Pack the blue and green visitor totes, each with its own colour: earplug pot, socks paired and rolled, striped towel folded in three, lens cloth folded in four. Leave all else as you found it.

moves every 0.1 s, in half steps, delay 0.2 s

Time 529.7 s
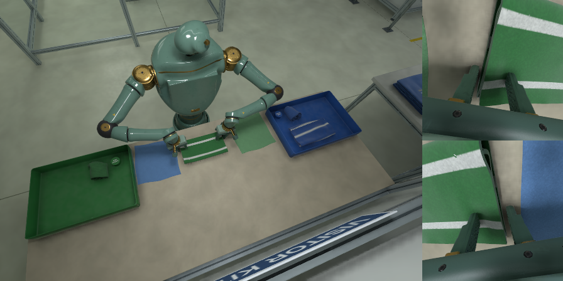C563 R464772373523597508408524468042e381703366 L522772393478597492408476469042e596706433

R506502502502500494495 L494504498498500506495
R508504503505500494500 L492504497498500506500
R509502502503500492494 L492504497498500506495
R509504502 L491504495497500508500
R509504502502500494495 L492504497497500508494
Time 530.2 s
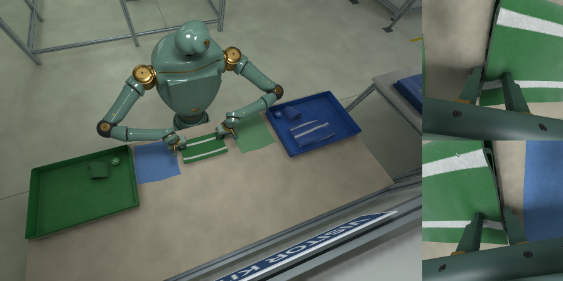C563 R465772373526596510409528468027e380703367 L521772392474596491409472470027e597707435

R508504503503500492500 L491504495497500508500
R506502502503500492495 L492504497498500506495
R508504503502500494500 L492504497498500506492
R504502501501500496492 L496504499499500504492
hold
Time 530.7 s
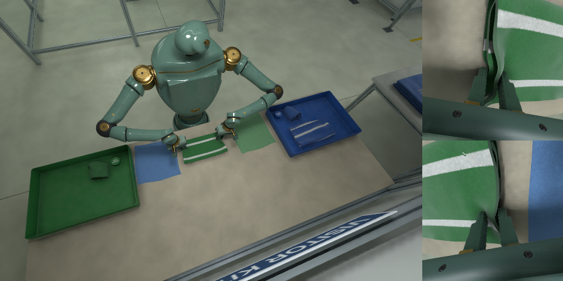C563 R467772374531594512411533469018e379704368 L520772392469594489410467470015e597709436

R500504500500500500497
hold
R500504500 L500502500500500500495
R500504500500500500497
R500504500500500500497 L500504500501500498492
